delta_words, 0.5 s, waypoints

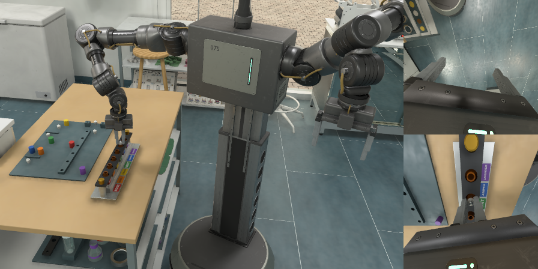R -314 890 1369, -1 100 0, 99 1 14, 15. L 370 509 791, 0 100 0, 89 0 -46, 110. Base. Camera 990, 2 52 85, 100 -4 0

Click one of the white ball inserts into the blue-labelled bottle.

R left 1 down 3 tipaway 0 close 7 L left 2 tipaway 0 B500500500
